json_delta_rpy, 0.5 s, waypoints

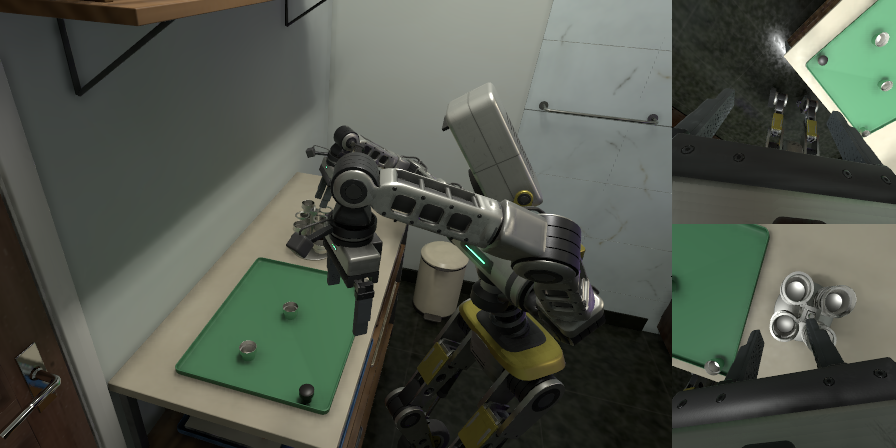R 316 -500 206, 33 -2 -94, -6 -100 0, 51. L 495 176 402, 0 0 -100, 0 -100 0, 110. Base. Camera 706 674 869, -30 -80 -52, -94 33 5

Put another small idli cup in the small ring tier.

{"right": {"position": {"x": -23.8, "y": 91.9, "z": -39.6}, "rotation": {"roll": 0.1, "pitch": -5.1, "yaw": 33.0}, "grip": 0.49}, "base": {"forward": -0.1, "left": 0.0, "turn_left": 0.0}}
